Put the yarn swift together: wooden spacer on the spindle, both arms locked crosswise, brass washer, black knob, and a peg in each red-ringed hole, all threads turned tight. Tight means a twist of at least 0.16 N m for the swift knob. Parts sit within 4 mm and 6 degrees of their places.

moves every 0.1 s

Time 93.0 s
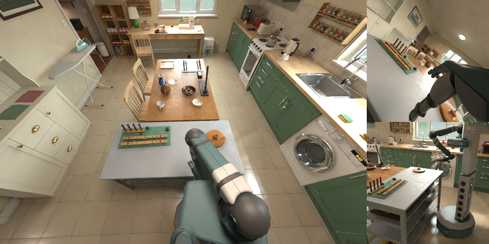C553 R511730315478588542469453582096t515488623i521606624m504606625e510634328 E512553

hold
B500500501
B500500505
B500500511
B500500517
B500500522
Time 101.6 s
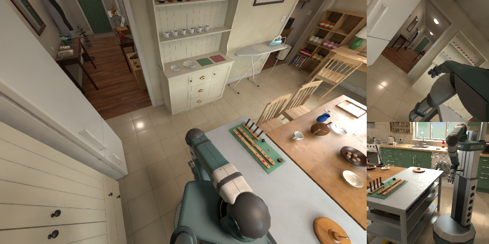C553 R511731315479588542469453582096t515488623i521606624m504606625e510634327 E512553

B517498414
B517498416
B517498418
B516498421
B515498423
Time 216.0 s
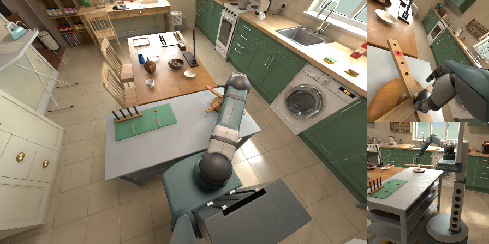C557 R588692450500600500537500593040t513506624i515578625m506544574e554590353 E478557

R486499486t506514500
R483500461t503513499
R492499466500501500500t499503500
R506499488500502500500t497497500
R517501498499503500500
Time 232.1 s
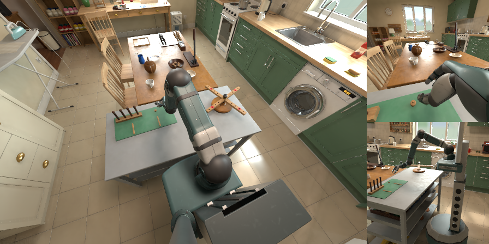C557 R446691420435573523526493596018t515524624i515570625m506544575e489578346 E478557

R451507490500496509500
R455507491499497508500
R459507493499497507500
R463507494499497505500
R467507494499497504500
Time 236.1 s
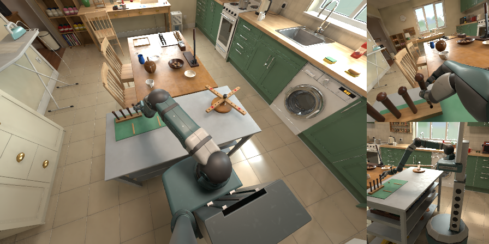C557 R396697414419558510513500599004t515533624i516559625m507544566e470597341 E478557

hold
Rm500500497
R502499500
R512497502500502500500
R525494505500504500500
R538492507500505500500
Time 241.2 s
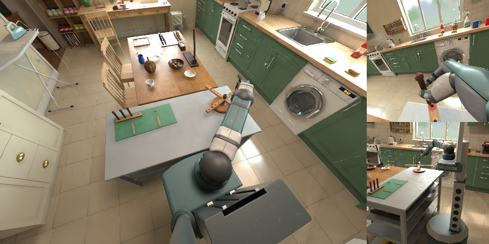C557 R619678468480556580597503522004t516533624i516559625m507545563e565606351 E478557

hold
R501499500500500500500
hold
R500500500
hold
R499501499502500499500
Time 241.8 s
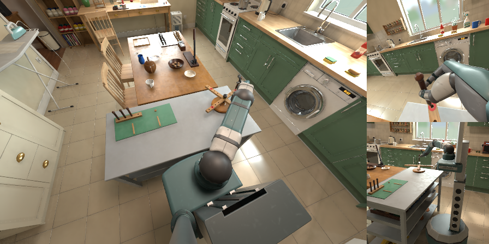C557 R619678468480556580598503522004t516533624i516559625m507545563e565606351 E478557

R500501499504500497500
R500502499504500497500
R500503499504500497500
R500504499
R500503500501500499500
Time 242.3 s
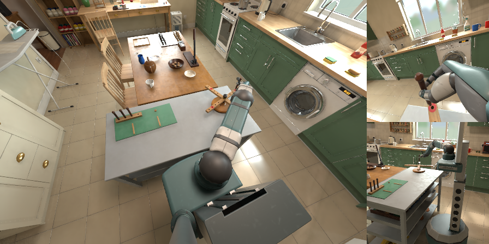C557 R619679468482552584597497522004t516533624i516559625m507545563e565608351 E478557

R500503500
R500504500
R500505500
R500504500
R500502500
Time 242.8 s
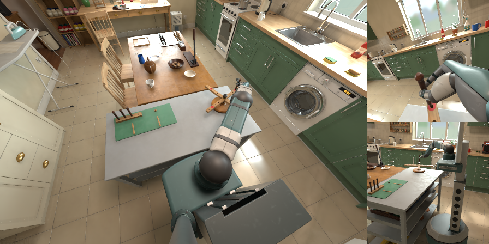C557 R619681468482552584597497522004t516533624i516559625m507545563e565610351 E478557

hold
hold
R500501500
R500502500
R500502500
hold
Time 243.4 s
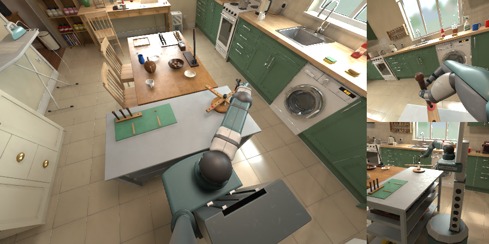C557 R619682468483552584597497522004t516533624i516559625m507545563e565611351 E478557

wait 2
R500499500
R500498500
R500496500
R500495500t500508498
R500494500
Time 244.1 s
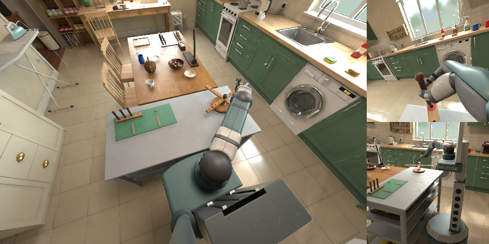C557 R619681468483552584597497522004t516533624i516559625m507545563e565610351 E478557

R500494500
R499494500
R499496500
hold
R500499500
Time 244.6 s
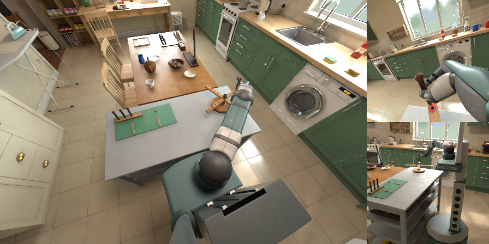C557 R619679468482552584597497522004t515533624i516559625m507545563e565607351 E478557

hold
hold
R500500500499500501500
R500500500497500502500
R500501500496500502500
R500502500496500501500
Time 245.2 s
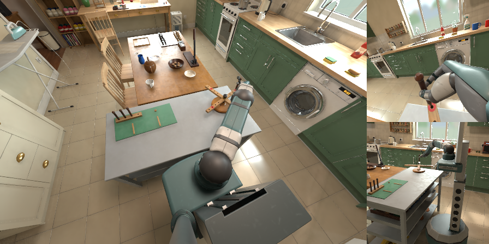C557 R619679468481555581597500522004t515533624i516559625m507545563e565607351 E478557

R500503500497500501500
R501503500
R500504500
R500505500
R500505500
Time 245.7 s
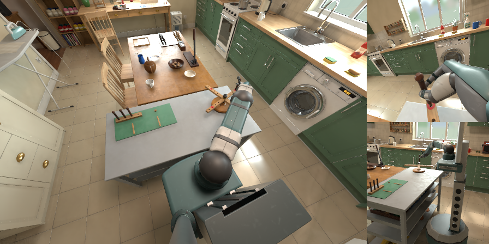C557 R619681468481556580597501523004t515533624i516559625m507545563e565609351 E478557

R500504500
R500502500
hold
hold
R500503499
R500506499
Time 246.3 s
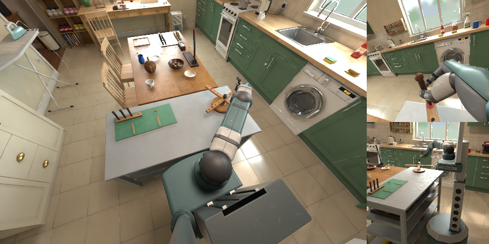C557 R619682468481556580597501523004t515533624i516559625m507545563e565610351 E478557

R500507500
R500506500t500506498i500494498
Rt500502499i500498499
Rt500499500i500501500
Rt500497500i500503500
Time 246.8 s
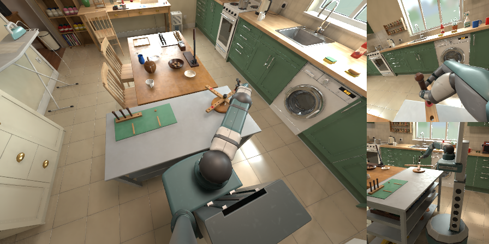C557 R619685468481556580597501522005t515532624i516560625m507545563e565612351 E478557

Rt500496500i500504500
hold
Rt500499500i499503500m500500502
Rm500500504
Rt500495500i500506500m500499504
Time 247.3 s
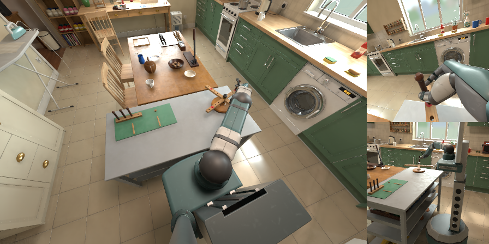C557 R619685468481556580597501522011t515528624i515565625m507545565e565612351 E478557

R500498497t500495500i500505500m500499507
R501497493m499500505
R503495489500501500500m499501504
R503494487m500500502
R504492485500502500500m500500502
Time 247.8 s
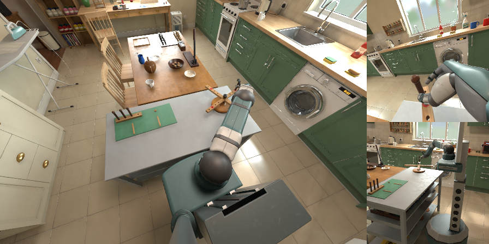C557 R620683464482556581598501521018t515524624i515570626m506544572e566606350 E478557

R504492485m500500502
R502495490m500500502
R500498496
hold
hold
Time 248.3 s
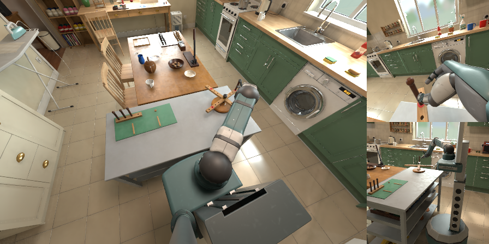C557 R621681460483556581598501520018t515524624i515570626m506544574e566600349 E478557

R488502497500499500500
R474503494500497500500
R460503491500496500500
R452504489499495500500
R446504488499494500500
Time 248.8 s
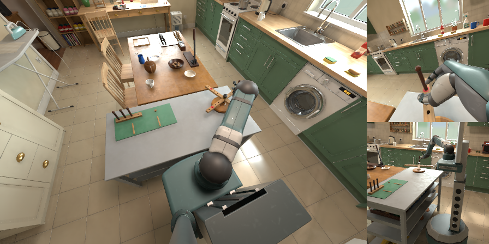C557 R607682456479556580597501525018t515524624i515570626m506544574e562592350 E478557

R443504488500493500500
R442504488500493500500
R442504488499492500500
R443503489499492500500
R442503489500492500500
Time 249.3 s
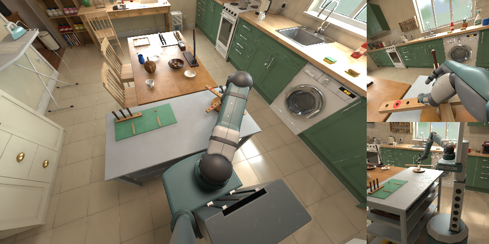C557 R577684449469557576593501538018t515524624i515570626m506544574e551583351 E478557

R442503489500492500500
R442504488499491500500
R442503489499491500500
R442503488500491500500
R442503489500490500500
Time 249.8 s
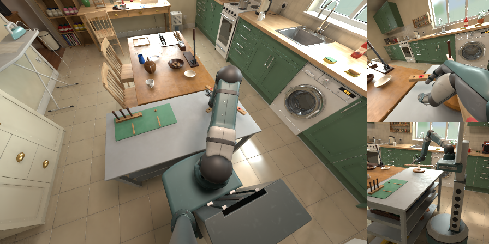C557 R548686443458558570586501552018t515524624i515570626m506544574e539578353 E478557

R442503489500490500500
R442503488499490500500
R442503488499490500500
R443503489500490500500
R442503488500489500500
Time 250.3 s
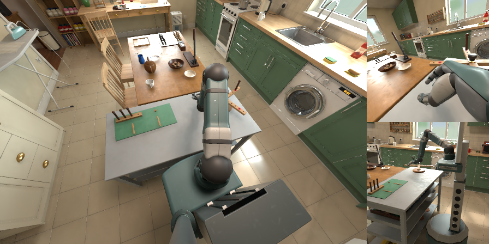C557 R521687437447558562576501565018t515524624i515570626m506544574e525577354 E478557

R442503488500489499500
R442503488500489500500
R442503488499489500500
R442503488499489500500
R443503488500489500500
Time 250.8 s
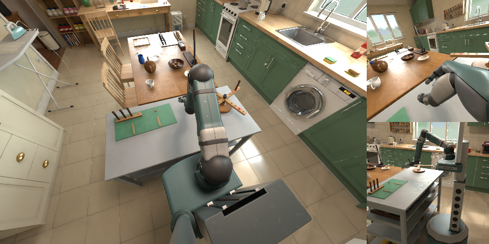C557 R488689430436559549561501579018t515524624i515570626m506544574e511577353 E478557

R443504488500489500500
R443504488500489500500
R442504488500489500500
R443503488500489500500
R443503488500489500500
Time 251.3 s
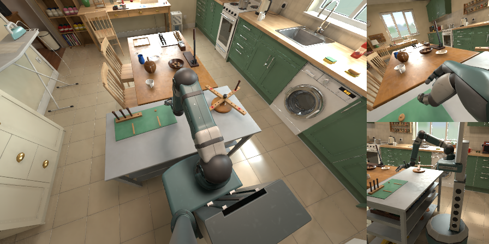C557 R459691424428560536544500590018t515524624i515570626m506544574e496580350 E478557

R443504487500490500500
R443505487500490500500
R443504488500490499500
R444505488500490499500
R446505488500491500500
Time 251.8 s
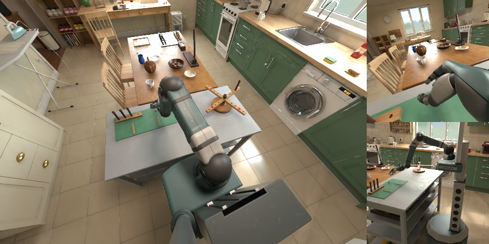C557 R432693418424560523529500596018t515524624i515570626m506544574e482585346 E478557

R450505489500492500500
R454505490500493500500
R458505490500493500500
R462505491500494500500
R466505492500495500500
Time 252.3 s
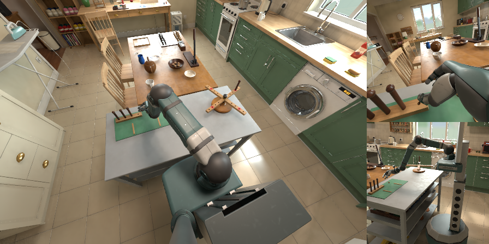C557 R405697412421561512515500599018t515524624i515570626m506544574e473592342 E478557

R471505494500496500500
R476505495500497500500
R480505495500497500500
R484505496500498500500
R489503497500498500500
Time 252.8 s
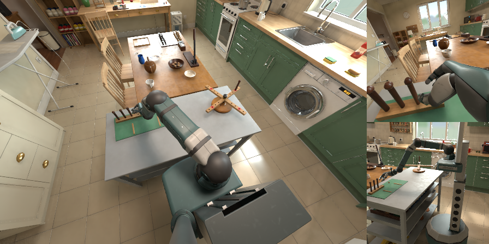C557 R393699409421561507508500600018t515524624i515570626m506544574e468598339 E478557

R493502498
R497501499
hold
R500500500
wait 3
R495501501
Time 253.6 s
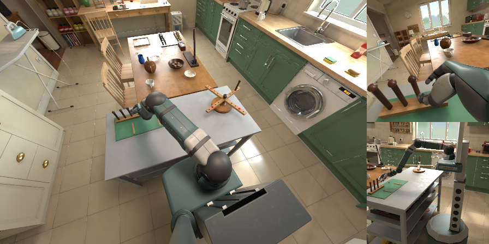C557 R391700409421561506507500600018t515524624i515570626m506544574e467599339 E478557

R490503502500499500500
R488505502
R488506502500499500500
R489504501500499500500
R492504500500499500500t500505500i500494500
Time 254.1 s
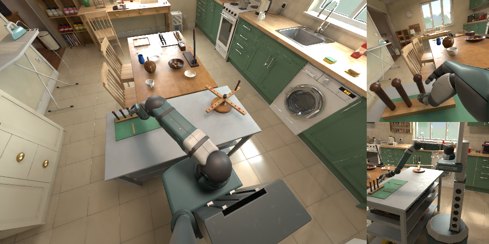C557 R385702409421561504506500600018t515524624i515570626m506544574e465604338 E478557

R495502500
R497501501i500494500
Rt500504500i500494500
R500501500i500494500
Rt500504500i501494500
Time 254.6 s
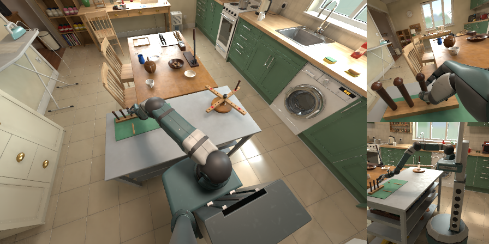C557 R384703410421561504505500600008t515529624i515562626m506544574e465606338 E478557

Rt500504500i501494500
Rt500500499i500498499
Rt500504499i501494498m500500499
Rt500508498i501492497m500500497
R500499500t501508498
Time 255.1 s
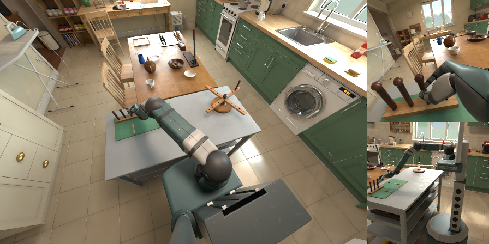C557 R384703410421561504505500600005t515531624i516557625m506544573e465606338 E478557

R500496500t501509498i501492498m500500497
R500493500t501508498m500500497
R500488500m500500497
R500485500m500500497
R500486500
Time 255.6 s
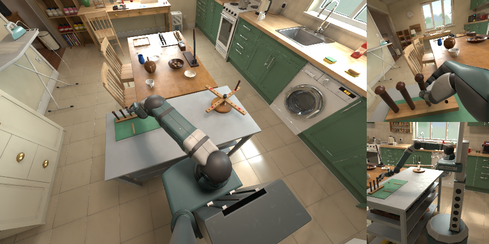C557 R384699410421561504505500600004t515531624i516557626m506544568e465602338 E478557

R500491500m500500497
R500495500
hold
Rm500500497
hold
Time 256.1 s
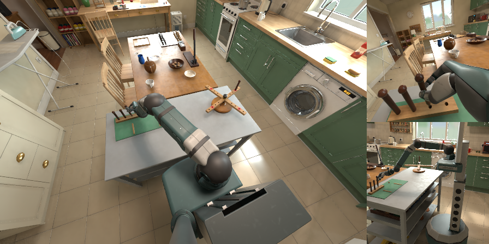C557 R384696410421561504505500600004t515531624i516557626m507544566e465600338 E478557

R502499500
R512497502500501500500
R526494504500503500500
R539491505500505500500
R548489506500506500500
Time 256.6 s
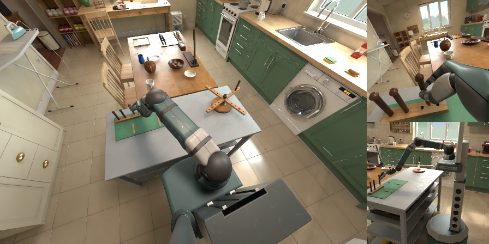C557 R394694411421561507509500600004t515531624i516557626m507544563e469594339 E478557

R553488506500507500500
R556488506500508500500
R557488506499508500500
R557489505499508500500
R556489504500509500500
